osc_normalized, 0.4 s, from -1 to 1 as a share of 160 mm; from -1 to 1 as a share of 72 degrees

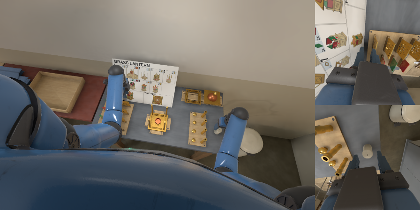R 448 -298 75, 0 0 -100, 9 -100 0, 55. L 499 343 129, 0 -1 -100, -100 0 0, 22. Base. Camera 91 16 932, 43 12 -89, 26 -97 0

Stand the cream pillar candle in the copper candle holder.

[0.002, 0.000, -0.189, 0.000, 0.000, 0.000, -0.17, 0.000, 0.000, 0.000, 0.000, 0.000, 0.000, 0.53, 0.000, 0.000, 0.000]
